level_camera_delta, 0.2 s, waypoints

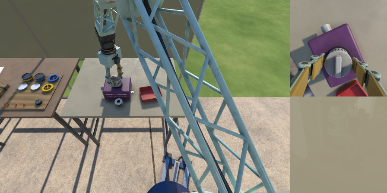R -210 685 679, 0 100 0, 53 0 85, 84. Base. Camera 832, 0 79 61, 100 0 0

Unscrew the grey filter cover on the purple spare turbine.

R500500500500533500483 B500500500
